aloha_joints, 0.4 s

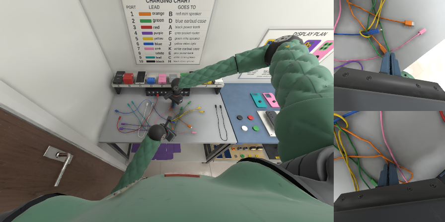R joints 87 38 -122 103 86 -53 -62, 681 -156 816, -8 11 -99, 80 60 0, 3. L joints -6 10 -41 129 10 -82 -10, 456 -105 840, 34 -48 -81, -82 -58 -1, 2. Torso joints 801. Base. Head -9 54. Camera 133 -15 1549, 57 -9 -82, -16 -99 0
[-0.103, 0.172, -0.714, 2.243, 0.177, -1.424, -0.178, 0.02, 1.510, 0.670, -2.136, 1.805, 1.496, -0.931, -1.076, 0.02, 0.801, 0.000, 0.000, 0.000, -0.164, 0.948]

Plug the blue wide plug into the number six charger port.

[-0.120, 0.175, -0.726, 2.256, 0.160, -1.421, -0.172, 0.00, 1.510, 0.670, -2.136, 1.806, 1.495, -0.931, -1.075, 0.00, 0.801, 0.000, 0.000, 0.000, -0.163, 0.947]
